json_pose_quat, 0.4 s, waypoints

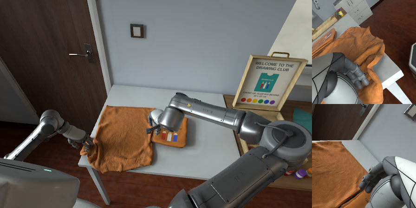R 547 -171 192, 8 4 -100, 89 45 9, 41, tips 14 22 134, 25 79 136, 6 80 135, -11 80 131. L 483 215 17, 0 1 -100, -4 100 1, 40, tips 14 -22 134, 24 -78 135, 7 -79 135, -11 -80 131. Base. Camera 25 -223 863, 71 7 -70, 13 -99 4
{"right": {"position": [0.547, -0.171, 0.192], "rotation": [0.023, 0.524, 0.851, 0.039], "gripper": 0.041, "thumb": [0.014, 0.022, 0.134], "index": [0.025, 0.079, 0.136], "middle": [0.006, 0.080, 0.135], "ring": [-0.011, 0.080, 0.131]}, "left": {"position": [0.483, 0.215, 0.017], "rotation": [0.001, -0.019, 1.000, 0.004], "gripper": 0.040, "thumb": [0.014, -0.022, 0.134], "index": [0.024, -0.078, 0.135], "middle": [0.007, -0.079, 0.135], "ring": [-0.011, -0.080, 0.131]}, "base": [0.000, 0.000, 0.000]}

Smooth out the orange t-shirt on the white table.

{"right": {"position": [0.547, -0.171, 0.191]}, "left": {"position": [0.484, 0.197, 0.015], "rotation": [0.001, -0.019, 1.000, 0.005], "gripper": 0.041, "index": [0.025, -0.080, 0.135], "middle": [0.007, -0.080, 0.135]}}
